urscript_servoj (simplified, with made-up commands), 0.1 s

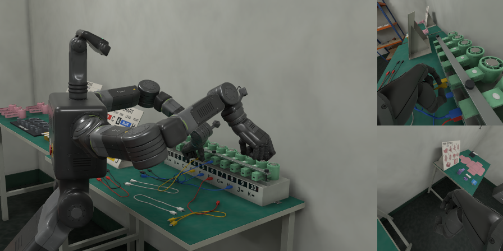R joints 129 76 -107 105 -104 86 -98, 473 -430 323, 14 25 -96, 65 -75 -10, 11, tips 17 29 107, 17 66 108, 6 43 74, -10 40 65, -21 39 60. L joints 98 21 -119 82 -106 102 0, 541 240 100, 34 19 -92, 37 -93 -5, 2, tips 19 -34 106, 20 -57 108, 7 -45 63, -10 -43 56, -22 -42 51. Torso joints 295. Base. Camera -180 -1666 776, 32 91 -25, 94 -33 1
right: servoj([2.2590, 1.3198, -1.8690, 1.8341, -1.8223, 1.4975, -1.7068])
right: rq_move(226)
right: set_thumb([0.017, 0.029, 0.107])
right: set_index([0.017, 0.066, 0.108])
right: set_middle([0.006, 0.043, 0.074])
right: set_ring([-0.010, 0.040, 0.065])
right: set_little([-0.021, 0.039, 0.060])
left: servoj([1.7118, 0.3625, -2.0743, 1.4234, -1.8437, 1.7788, -0.0069])
left: rq_move(251)
left: set_thumb([0.019, -0.034, 0.106])
left: set_index([0.020, -0.057, 0.108])
left: set_middle([0.007, -0.045, 0.063])
left: set_ring([-0.010, -0.043, 0.056])
left: set_little([-0.022, -0.042, 0.051])
set_torso([0.295])
set_base([0.000, 0.000, 0.0000])

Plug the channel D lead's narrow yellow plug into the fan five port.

right: set_thumb([0.017, 0.029, 0.106])
right: set_index([0.017, 0.065, 0.108])
right: set_middle([0.006, 0.044, 0.074])
left: servoj([1.7125, 0.3644, -2.0734, 1.4313, -1.8417, 1.7814, -0.0013])
left: rq_move(255)
left: set_thumb([0.020, -0.038, 0.104])
left: set_index([0.019, -0.052, 0.105])
left: set_middle([0.007, -0.046, 0.062])
left: set_ring([-0.011, -0.043, 0.055])
set_base([0.000, 0.000, -0.0001])
